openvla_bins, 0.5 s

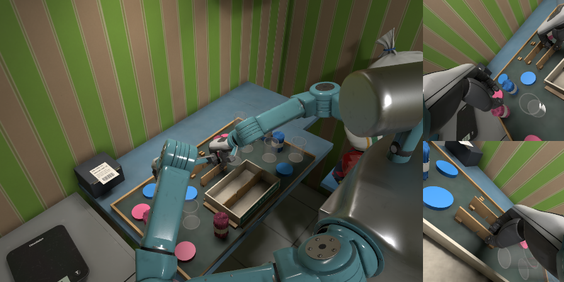R 28 84 1107, 2 77 64, -73 -43 53, 0, tips 15 38 125, 21 53 126, 4 53 126. L -115 126 867, 3 77 64, 60 50 -63, 18, tips 15 -30 125, 21 -63 126, 4 -64 125. Base. Camera 824, -2 -77 -64

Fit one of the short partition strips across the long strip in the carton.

136 101 95 130 91 97 0 129 137 125 127 123 125 128 124 127 128 128 128 128 128 128 48 128 128 128 128 128 128 128 128 128 128 128 128
